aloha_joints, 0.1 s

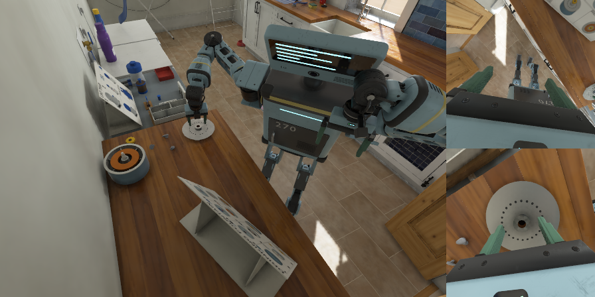R joints 83 128 -82 143 -94 78 -21, 141 -506 52, -13 -11 -99, -62 79 0, 70. L joints 148 38 -83 113 132 -104 83, 320 147 345, 0 0 -100, 0 -100 0, 110. Torso joints 462. Base. Camera 918 54 868, -60 -31 -73, -46 89 -1
[2.588, 0.668, -1.444, 1.980, 2.296, -1.819, 1.444, 1.00, 1.455, 2.237, -1.429, 2.488, -1.647, 1.370, -0.374, 0.64, 0.462, 0.000, 0.000, 0.000]

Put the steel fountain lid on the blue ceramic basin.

[2.588, 0.668, -1.444, 1.980, 2.296, -1.819, 1.444, 1.00, 1.437, 2.218, -1.489, 2.484, -1.706, 1.320, -0.353, 0.64, 0.462, 0.000, 0.000, 0.000]
